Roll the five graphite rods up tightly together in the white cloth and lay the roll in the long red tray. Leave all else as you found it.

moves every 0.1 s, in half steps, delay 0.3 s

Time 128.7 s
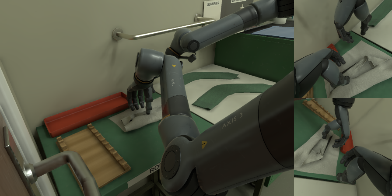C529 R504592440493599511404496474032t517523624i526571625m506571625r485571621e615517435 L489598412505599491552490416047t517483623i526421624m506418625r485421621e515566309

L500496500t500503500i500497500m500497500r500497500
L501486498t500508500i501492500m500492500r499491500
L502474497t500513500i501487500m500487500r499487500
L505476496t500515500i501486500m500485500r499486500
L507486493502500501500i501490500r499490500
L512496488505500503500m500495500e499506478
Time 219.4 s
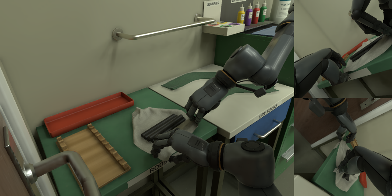C529 R534594385477591533417499444000t515542624i524551625m506553626r487548621e633526436 L507601355445577533566564461026t518472622i526431624m506429624r485431621e547567241

Lt501494499i500504500m500502500
Lt500498500i500501500m500501500r500502500
Li500502500m500503500
L503500499t500501500m500501500r500503500
Lt500493498i500506498m500503499r500504500
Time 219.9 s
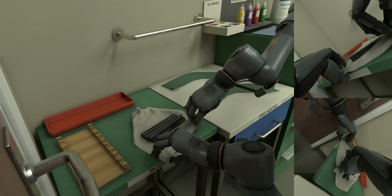C529 R534594385477591533417499444000t515542624i524551625m506553626r487548621e633526436 L507601355445577533566564461024t517473623i525433625m506431625r486435621e547567241

L504500498t500497500i500503500m500504500r500502500
L504500498t500494499i500504499m500502499r500502500
L504500498t500503501i500499501m500501500
L504500498t500499501i500503500m500504500r500504500
L504500498i500502501m500503501
